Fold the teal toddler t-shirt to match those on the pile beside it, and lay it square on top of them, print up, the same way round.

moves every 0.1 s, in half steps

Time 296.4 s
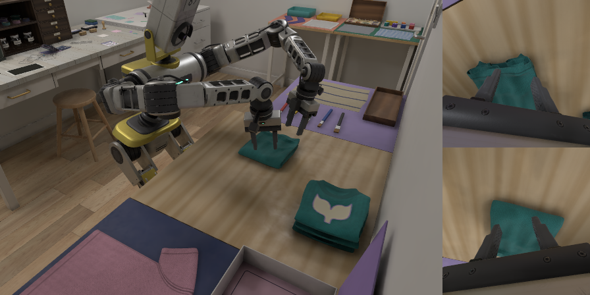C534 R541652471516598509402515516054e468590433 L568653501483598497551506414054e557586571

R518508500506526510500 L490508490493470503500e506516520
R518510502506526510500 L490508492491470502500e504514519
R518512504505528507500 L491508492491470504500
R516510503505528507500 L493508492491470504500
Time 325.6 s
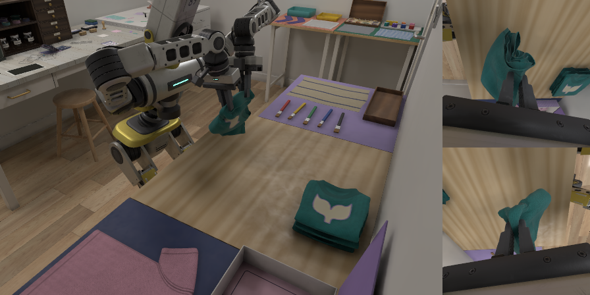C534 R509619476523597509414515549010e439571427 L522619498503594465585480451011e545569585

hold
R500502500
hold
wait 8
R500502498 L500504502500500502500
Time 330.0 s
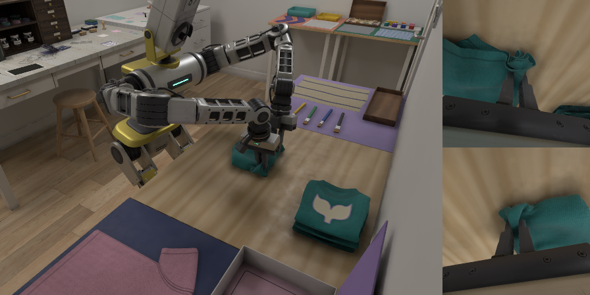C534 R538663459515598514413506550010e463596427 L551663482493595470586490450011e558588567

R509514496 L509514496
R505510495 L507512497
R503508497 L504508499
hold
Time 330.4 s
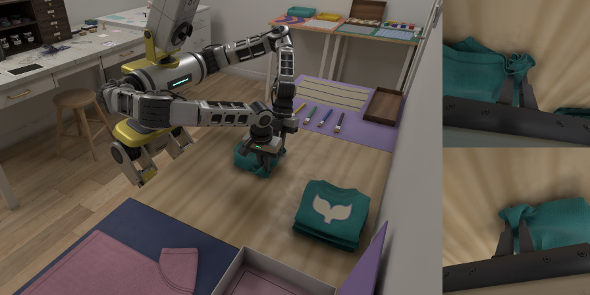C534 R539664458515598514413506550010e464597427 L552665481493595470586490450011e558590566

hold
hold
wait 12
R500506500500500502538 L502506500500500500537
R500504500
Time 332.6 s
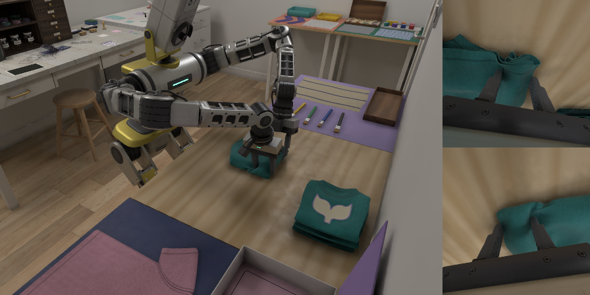C534 R539665458514598514413506550048e465597427 L552665481493595470586490450048e558590566

R500502500
R500502500
hold
R500502500 L500502498
R500504500
hold
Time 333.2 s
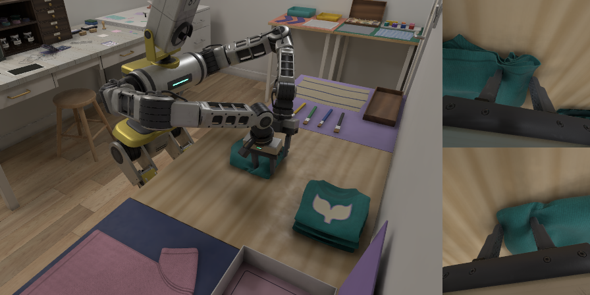C534 R539665458515598514413506550048e465598427 L552666481493595470586490450048e558590566

hold
L500502500
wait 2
L500502500
R502502500
hold
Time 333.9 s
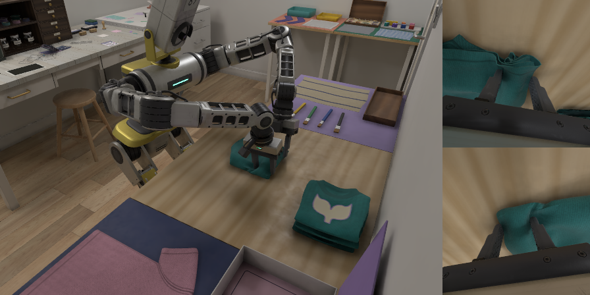C534 R539666458514598514413506550048e465598427 L552666481493595470586490450048e558590566

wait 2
R500498500 L500498500
R500492502 L500490500
R498480502 L498480500
R498472500 L498472502
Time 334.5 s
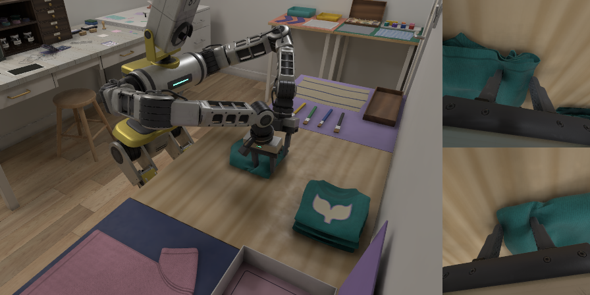C534 R539664459514598514413506550048e464597427 L552664481493595470586490450048e558589566

R496466499 L497466505
R492464500 L496464507
R489464502 L494466511
R485468503 L493468515
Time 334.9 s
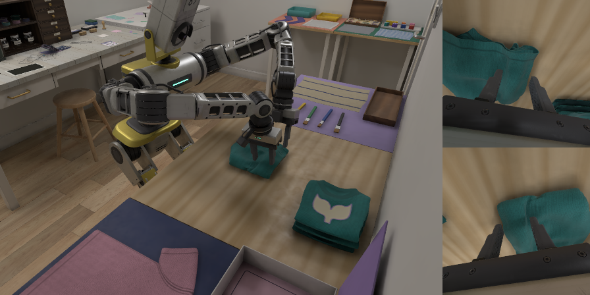C534 R538656459515598514413506550048e462593427 L551656483493595470586490450048e557586569

R483472504 L490470516
R481472504 L490472518
R481478502 L490478520
R483484503 L490484518
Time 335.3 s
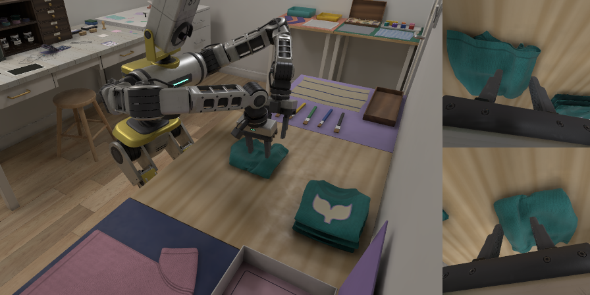C534 R534650459515598514413506550048e459590426 L549651486493595469586490450048e556584574

R487490503 L493490513
R491494502 L496494507
L497498503
hold
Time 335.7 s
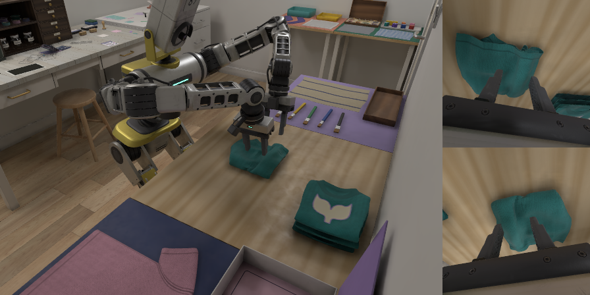C534 R532648460515598514413506550048e457589425 L548649489493595470586490450048e556583577

hold
R500500502500500500532 L503500503
R499500504 L504498509
R498498510 L509496516
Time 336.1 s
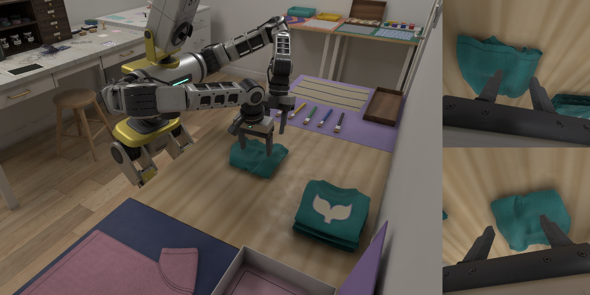C534 R531648460515598514413506550080e457589425 L549648490493595470586490450048e556583577

R497498516498500498500 L513494525
R496498520497500497500 L515492534
R495498523494500499500 L516492540
R494500529494500499500 L517494545
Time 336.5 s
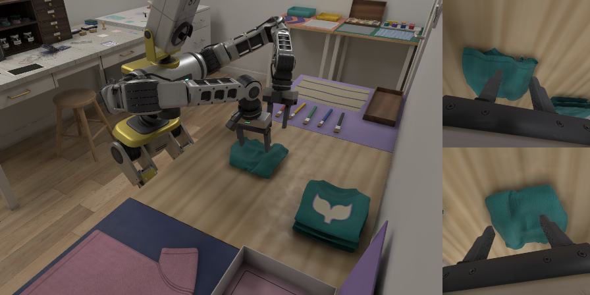C534 R530648465516598511414509549080e458587426 L552647498493595469586490450048e555585585

R495500534494502499500 L518494549
R494500538495502497500 L516494550
R496500540495500497500 L513496552
R497502540493500496500e515478526 L511496552
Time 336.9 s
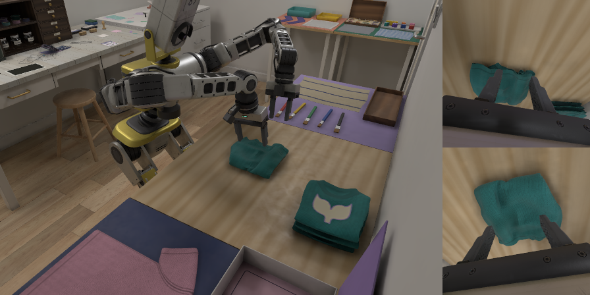C534 R529648474518598506414513550080e460584430 L555645509493595469586490450048e553589597

R499504541493500496500 L511498554e483516550
R499506541492500498500 L509500555
R500508539492500498500 L509500555
R500510537493502496500 L506502557
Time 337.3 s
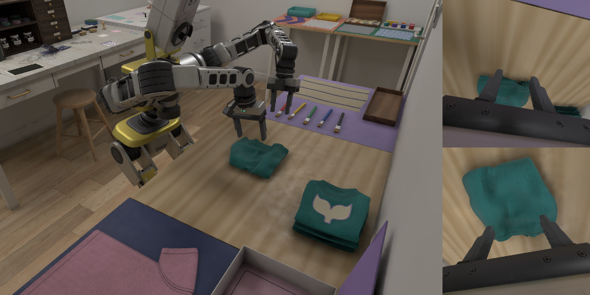C534 R529649483520598500415518549080e464580436 L557645522493595469586490450048e549594608

R501510533493502496500 L504502556
R503510531493500496500 L504502550
R504512529493500496500 L502502539
R502514527493500496500 L501502525
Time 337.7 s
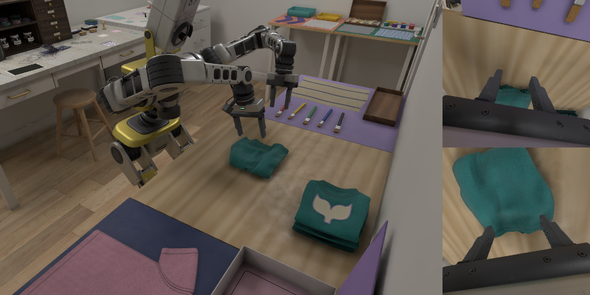C534 R530652489523597494416523548080e469578442 L558646531493595469586490450048e545602617

R503516525493500496500 L501502515
R506516522492500498500 L500500508
R506516520492502498500
R505518515493502496500
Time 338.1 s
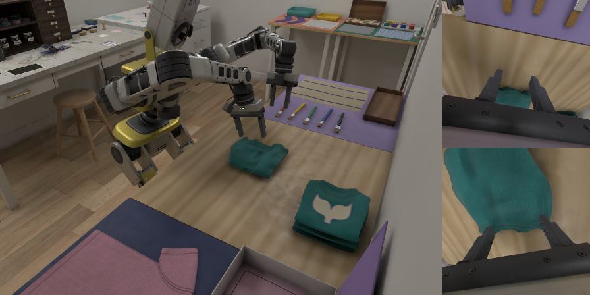C534 R531656494525596488416527547080e473577449 L558646533493595470586490450048e544604619

R503518513495500497500
R502518511
R500516508
R501514504
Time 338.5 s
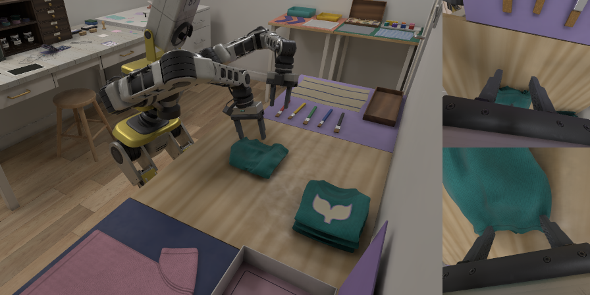C534 R531659496526596486417529547080e476578452 L558646533493595470586490450048e544604619

R502512502
R500510502
R500508502
R500506500
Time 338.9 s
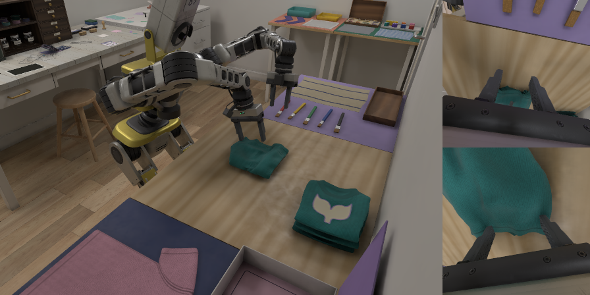C534 R532662497526596486417529547080e477579452 L558646533493595470586490450048e544604619

hold
hold
R500500500
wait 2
R500502502
R498506502
R495508503
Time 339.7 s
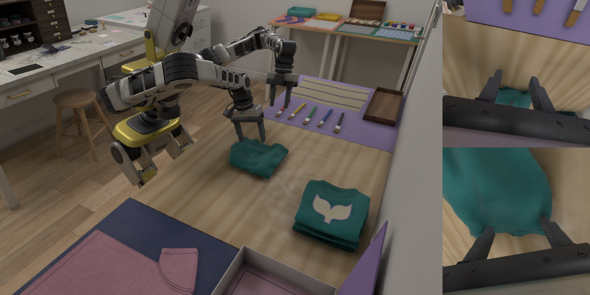C534 R531662497526596486417529547080e477580452 L558646533493595470586490450048e544604619

R495506503
R496504501
R498504500
R500504500
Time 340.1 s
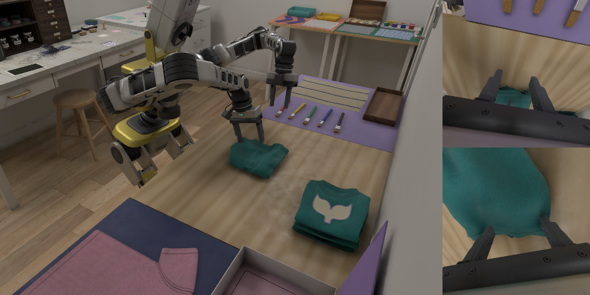C534 R530663497526596486417529547080e477580452 L558646533493595470586490450048e544604619

hold
hold
R500502500
hold
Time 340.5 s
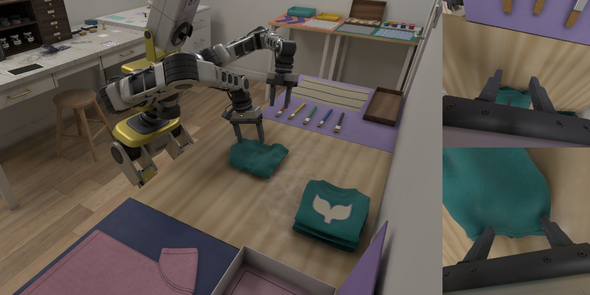C534 R531664497526596486417529547080e477580453 L558646533493595470586490450048e544604619

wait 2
R502502498
hold
R500502500
hold
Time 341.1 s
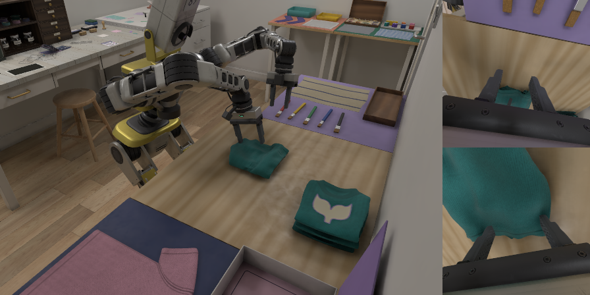C534 R531664497525596486417529547080e477580453 L558646533493595470586490450048e544604619

R500502500
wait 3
R502504498
hold
R505502497
R509502496
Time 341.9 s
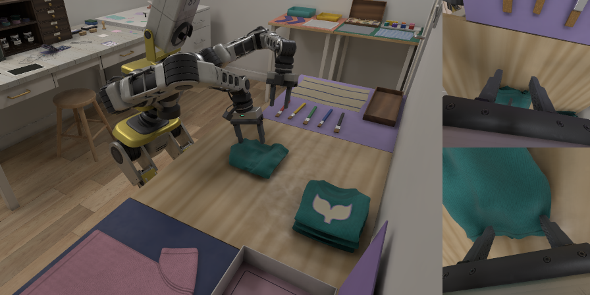C534 R531664497525596486416529547080e478581452 L558646533493595470586490450048e544604619

R511500494
R512500492
R512500492
R514500493
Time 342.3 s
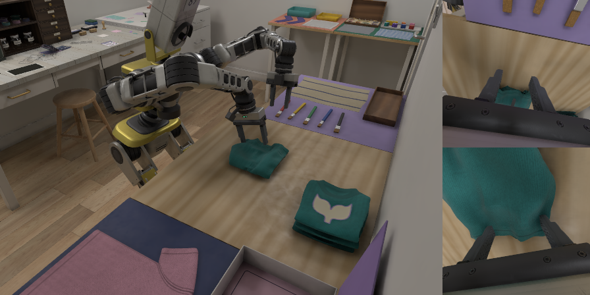C534 R534664495525596486417529547080e478582452 L558646533493595470586490450048e544604619

R514500493
R514500493
R514502493
R511504494
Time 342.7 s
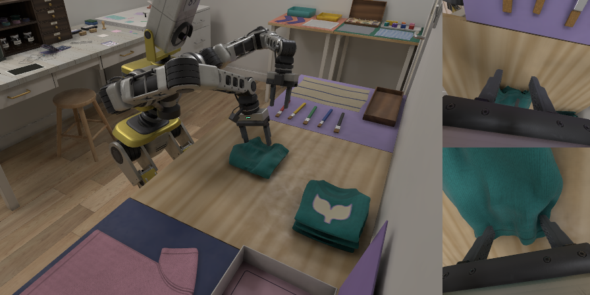C534 R537664494525596486416529547080e478583452 L558646533493595470586490450048e544604619

R510504494
hold
hold
R502502498
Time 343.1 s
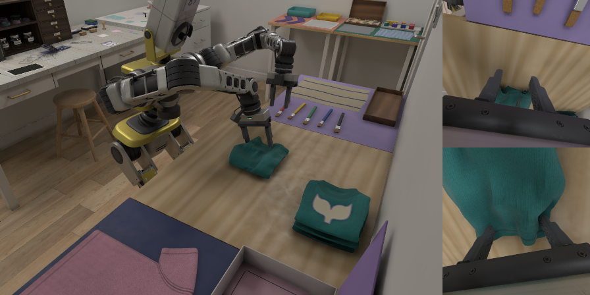C534 R538664493525596486416529547080e479583452 L558646533493595470586490450048e544604619

hold
hold
hold
R500500500498500500497
R498500502497500497500
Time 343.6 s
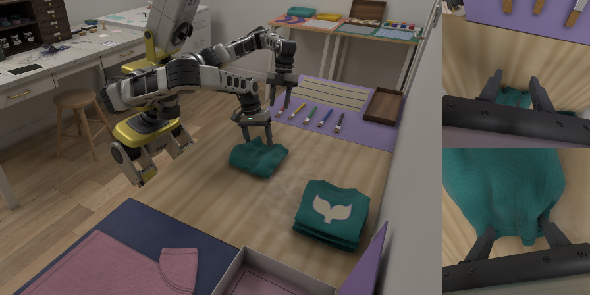C534 R538664493525596486416529547077e479583452 L558646533493595470586490450048e544604619

R498500502498500498497
R496500501
R498500502500500500497
R497500503
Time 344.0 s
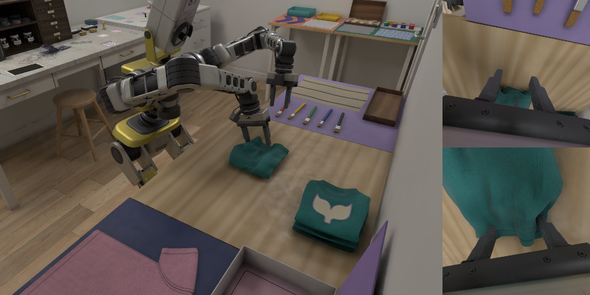C534 R537664493526595485417530547071e479583452 L558646533493595470586490450048e544604619

R497500503500500500497
R498500502
R498500502500500500497
R498500502
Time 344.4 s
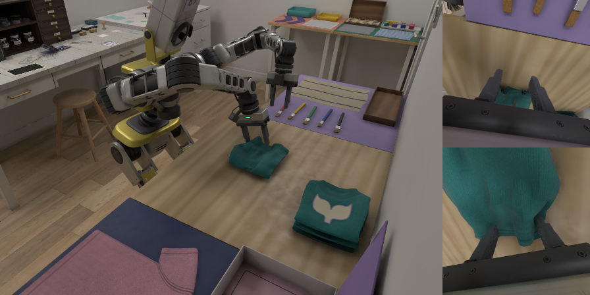C534 R536664494526595485417530547065e479583452 L558646533493595470586490450048e544604619

R498500502500500500497
R498500502
R496500501500500500497
hold
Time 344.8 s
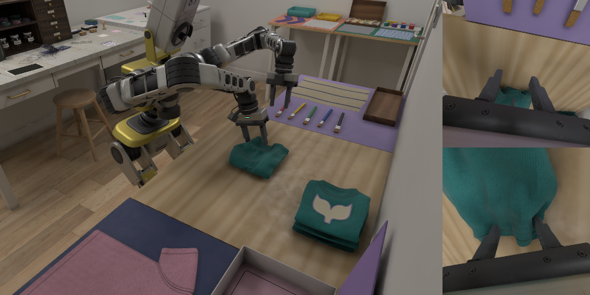C534 R536664494526595485417530547059e479582452 L558646533493595470586490450048e544604619

R498500502500500500497
hold
R498500502500500500497
R498500502
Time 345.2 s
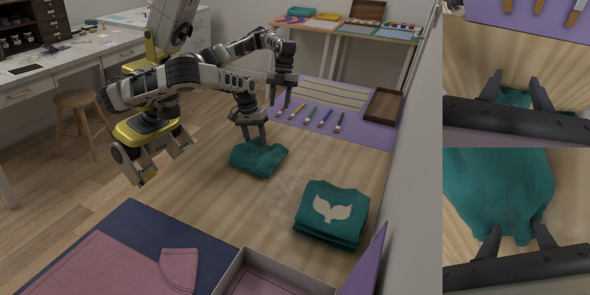C534 R535664495526596485417530547053e478582452 L558646533493595470586490450048e544604619

R498500502500500500497
R498500502
R498500502500500500497
R498500502
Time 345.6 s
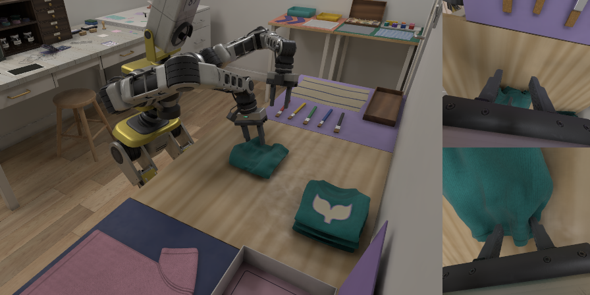C534 R535664495526596485417530547047e478582453 L558646533493595470586490450048e544604619

R498500502500500500497
hold
R498502502
hold
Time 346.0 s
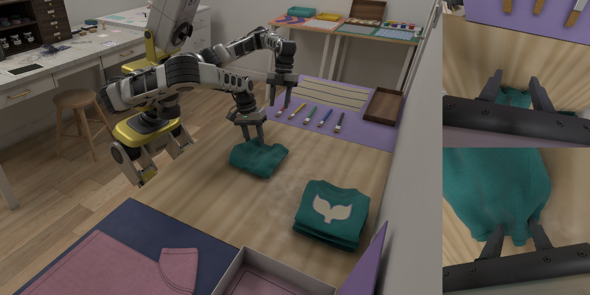C534 R534664495526595485417530547044e478582453 L558646533493595470586490450048e544604619

R498500502
R496500501
hold
R498500500
hold
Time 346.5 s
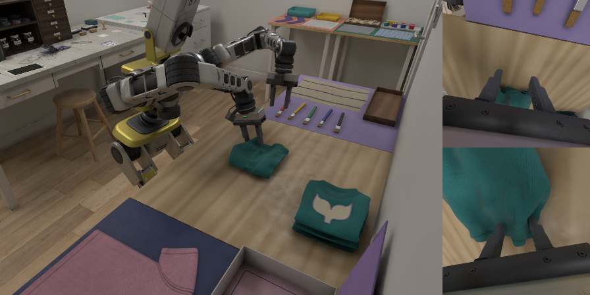C534 R533664495526595485417530547044e478582453 L558646533493595470586490450048e544604619

hold
R500500500503500505497
R500498502508500512500
R500498502510500519500
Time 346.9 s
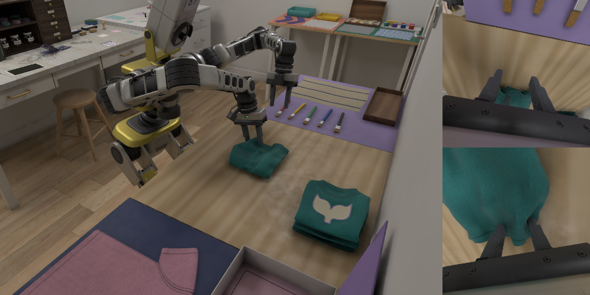C534 R533664496520597489415523548041e478583452 L558646533493595470586490450048e544604619

R498498502511500523497
R498498500512500521500
R500498500509500514497
R500498500505500507500
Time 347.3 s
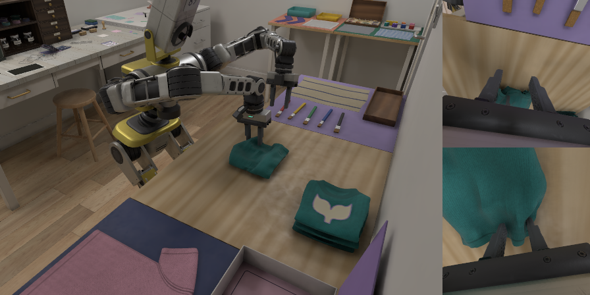C534 R533664496507600496413508549035e480588450 L558646533493595470586490450048e544604619

R500500500502500502497
hold
R500500500500500500497
hold
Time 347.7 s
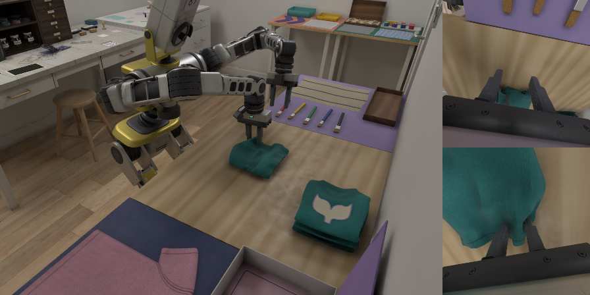C534 R533664496506600497413507549029e480588450 L558646533493595470586490450048e544604619

R500500500500500500497
hold
R500500500500500500497
hold
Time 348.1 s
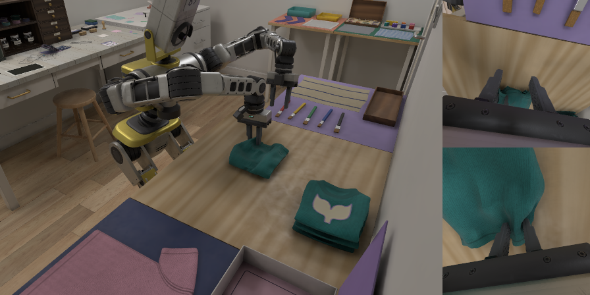C534 R533664496506600497413507549023e480588450 L558646533493595470586490450048e544604619

R500500500500500500497
hold
R500500500500500500497
hold
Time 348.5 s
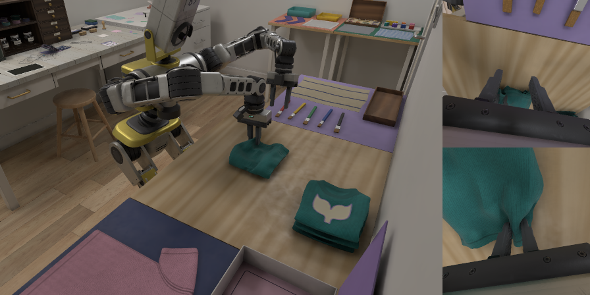C534 R533664496506600497413507549017e480588450 L558646533493595470586490450048e544604619

R500500500500500500497
hold
R500500500500500500497
hold
